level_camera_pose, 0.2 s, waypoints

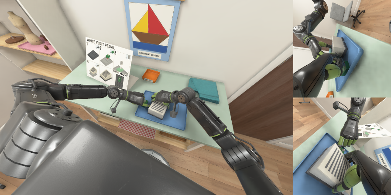R 91 549 344, 5 98 20, -90 -5 44, 96, tips 14 -9 123, 20 105 124, 4 100 126, -13 100 122, -28 97 106. L -28 568 373, 32 82 47, -90 12 41, 0, tips 33 -78 95, 23 -111 120, 5 -41 64, -10 -38 59, -22 -37 55. Base. Head 28 54. Camera 590, 0 81 59, 100 0 0
R523637336505598520410495544096t500500500i500500500m500500500r500500500l500500500 L493642343532582547410512541000t500500500i500500500m500500500r500500500l500500500 B500500500 E500500

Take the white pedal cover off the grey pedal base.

R522635336504598520410495544081t502541502i500479504m500486500r500493501 L493645344529583548409508541000i508501500
